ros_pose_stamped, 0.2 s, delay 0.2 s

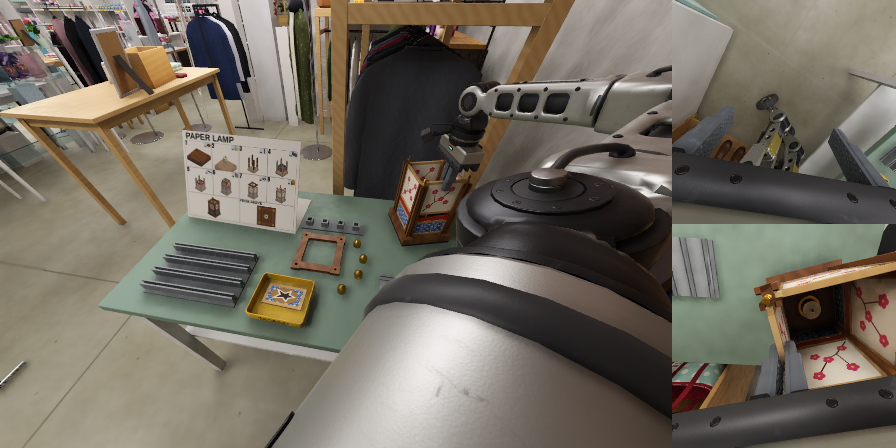R 190 -634 223, 0 0 -100, 73 -69 0, 5. L 240 400 331, 0 0 -100, 79 -62 0, 110. Base. Head -50 45. Camera 92 -62 574, 46 -54 -71, -77 -64 0
right_pose: {position: {x: 0.1898, y: -0.6337, z: 0.2231}, orientation: {x: -0.918, y: -0.397, z: 0.001, w: 0.001}}
right_gripper: {position: 0.0048}
left_pose: {position: {x: 0.2397, y: 0.4001, z: 0.3313}, orientation: {x: 0.900, y: 0.437, z: -0.001, w: 0.001}}
left_gripper: {position: 0.1100}
base: {forward: 0.0000, left: 0.0000, turn_left: 0.000}
head: {pan: -0.872, tilt: 0.784}

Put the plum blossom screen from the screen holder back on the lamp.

right_pose: {position: {x: 0.1899, y: -0.6338, z: 0.2106}, orientation: {x: -0.918, y: -0.396, z: 0.001, w: 0.000}}
right_gripper: {position: 0.0000}
head: {pan: -0.869, tilt: 0.784}
